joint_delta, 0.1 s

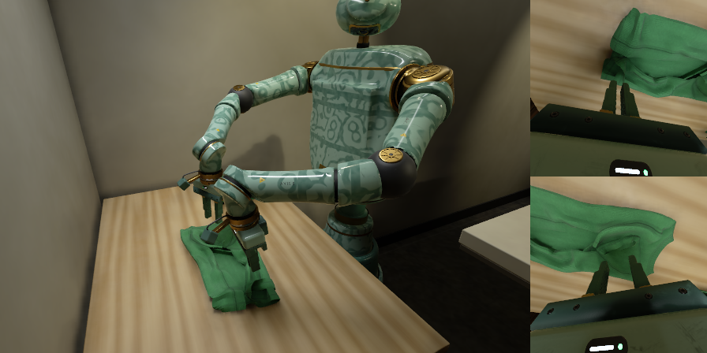R joints 85 3 -107 58 -114 82 6, 535 -23 102, 2 0 -100, 45 -89 1, 36. L joints 69 32 -77 72 110 -110 -108, 510 224 104, -16 1 -99, -4 -100 0, 9. Torso joints 392. Base. Camera 717 712 560, -40 -82 -40, -90 44 0

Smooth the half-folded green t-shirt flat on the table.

R536542502595497521538500 L522528491573544467563501 B500500500
